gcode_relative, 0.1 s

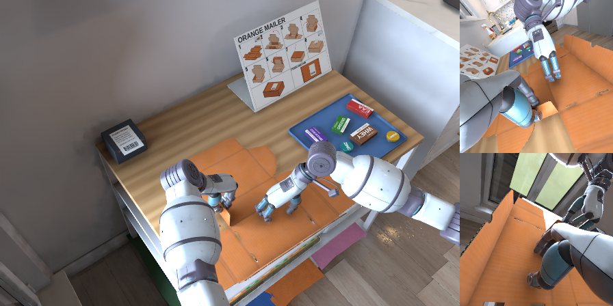R 703 -50 823, 1 0 -100, 33 94 0, 54, tips 21 21 153, 30 95 154, 6 96 154. L 812 93 863, -6 0 -100, -4 100 0, 0, tips 21 -45 153, 29 -62 154, 5 -65 154. Base. Camera 275 486 1996, 48 -37 -79, -60 -80 1

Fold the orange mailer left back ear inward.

T1 G91 G1 X0.0 Y0.0 Z0.0 A0.0 B0.0 C0.0 S64.1
T2 G91 G1 X-7.3 Y-0.4 Z3.7 A0.0 B-0.5 C1.0 S0.2
